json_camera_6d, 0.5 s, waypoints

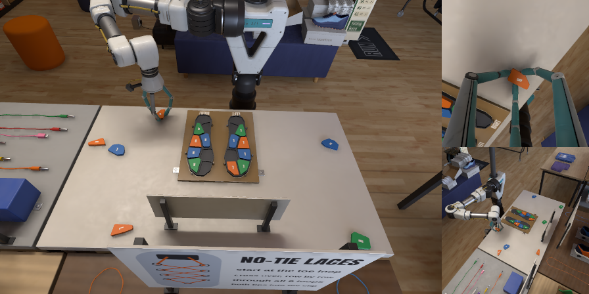R -253 -130 1014, -3 63 77, 0 -77 63, 32, tips 0 -20 199, 21 11 199, -21 12 199. Base. Camera 733, 3 -63 -78
{"arm": {"position": [-0.253, -0.130, 1.014], "rotation": [-1.000, -0.019, -0.025, -0.002, -0.774, 0.633], "gripper": 0.032, "thumb": [0.000, -0.020, 0.199], "index": [0.021, 0.011, 0.199], "middle": [-0.021, 0.012, 0.199]}, "base": [0.000, 0.000, 0.000]}

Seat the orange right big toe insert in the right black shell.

{"arm": {"position": [-0.213, -0.117, 0.967], "rotation": [-0.849, 0.394, -0.351, -0.527, -0.669, 0.524], "gripper": 0.018, "thumb": [0.000, -0.018, 0.199], "index": [0.015, 0.009, 0.198], "middle": [-0.015, 0.008, 0.197]}, "base": [0.000, 0.000, 0.000]}
